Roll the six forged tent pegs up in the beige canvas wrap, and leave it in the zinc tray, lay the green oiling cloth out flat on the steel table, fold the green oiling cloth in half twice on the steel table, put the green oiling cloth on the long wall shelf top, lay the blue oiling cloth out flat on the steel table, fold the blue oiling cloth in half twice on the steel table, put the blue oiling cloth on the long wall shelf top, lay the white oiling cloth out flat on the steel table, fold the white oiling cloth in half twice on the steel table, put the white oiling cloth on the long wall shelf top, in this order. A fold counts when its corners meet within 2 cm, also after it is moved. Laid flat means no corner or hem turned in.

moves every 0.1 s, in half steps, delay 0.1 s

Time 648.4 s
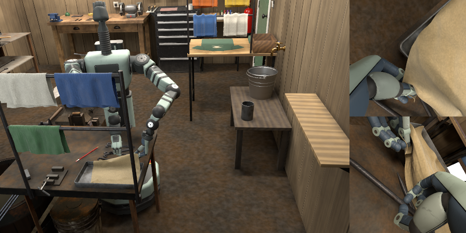C528 R414743594500600500514500401000t515529590i516546592m505537554r492535549e363647628 L434735580411540478456412519000t512461605i519456606m503462604r489462602e489677655

R498480501
R498480501e494496497
R499484503
hold
hold
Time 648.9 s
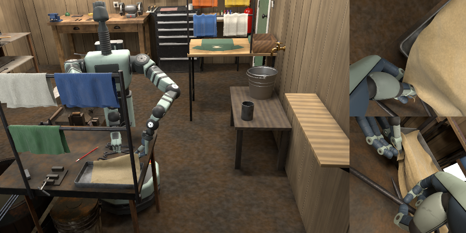C528 R414738594500600500514500401000t515529590i516546592m505537554r492535549e361645627 L434735580411540478456412519000t512461605i519456606m503462604r489462602e489677655

hold
R497500502
R497504502
R497510502
R499516503
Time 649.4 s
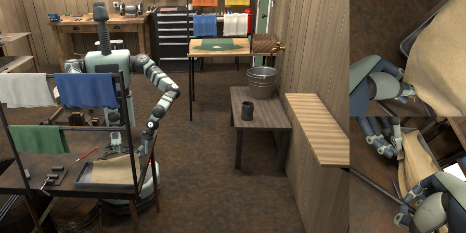C528 R414739594500600500513500401000t515529590i516546592m505537554r492535549e361646627 L434735580411540478456412519000t512461605i519456606m503462604r489462602e489677655

R499522503
R499524503
R498524501
R498524501
R497522502t500504499i501495497r500501499
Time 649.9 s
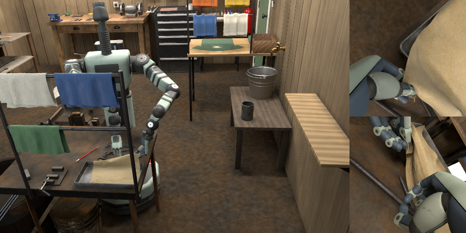C528 R414745594500600500513500401000t515529590i516546592m505537554r492535549e363650628 L434735580411540478456412519000t512461605i519456606m503462604r489462602e489677655

R498518504
R499512503
R499508503
hold
R498502501501500502500
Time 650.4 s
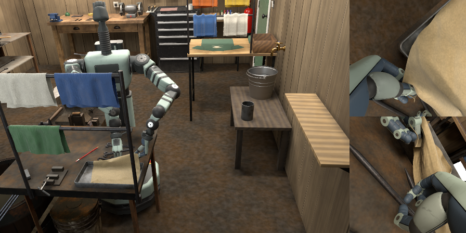C528 R414750594500600500513500401000t515529591i516546592m505537554r492536548e364653628 L434735580411540478456412519000t512461605i519456606m503462604r489462602e489677655

R498500501
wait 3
Rt500503499i501496498
Rt500501500i500499500
Rt500499500i500501500
hold
Rt500499500i500501500
Rt500498500i500501500
Rt500498500i499502500
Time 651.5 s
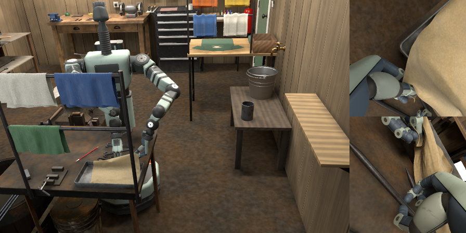C528 R414750594499600500513501401002t515528590i516548592m505537554r492536548e364653628 L434735580411540478456412519000t512461605i519456606m503462604r489462602e489677655

Rt500498500
Rt500499500i500502500m500500501r500499501
Rt500497500i499505500m500499503r500499502
Rt500499500r500499503
Ri500503500m500500503r500499503
Rm500500503r500499503
R499500503m500500503r500499503
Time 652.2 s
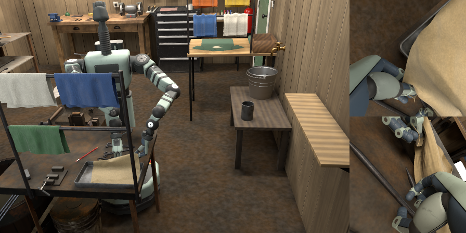C528 R414750594499600500513501401007t514525590i515553592m505536557r492535551e364653628 L434735580411540478456412519000t512461605i519456606m503462604r489462602e489677655

R502500503m500500503r500500503
R506500503m500500503
R506500503
R505502502i499501500r500500501
R504502502
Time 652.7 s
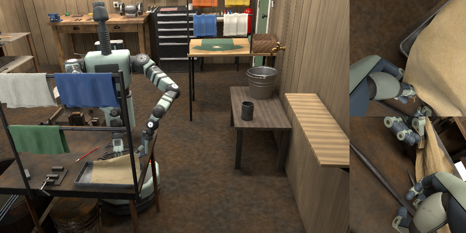C528 R415750594499600500513500401007t514525590i515553592m505536562r492534555e365654629 L434735580411540478456412519000t512461605i519456606m503462604r489462602e489677655

hold
hold
hold
Rt500503500i500497501
Rt500504500i500496501
Rt500504500i500496501
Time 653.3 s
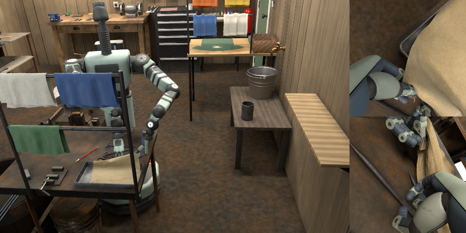C528 R416750594499600500513500401005t514527590i515552591m505536562r492534555e366654629 L434735580411540478456412519000t512461605i519456606m503462604r489462602e489677655

Ri500496500
Rt500502500i500495500
Rt500502500
Rt500500499i500499500
Rt501503497i501498498m500500498r500500498
Ri501497498m500500497
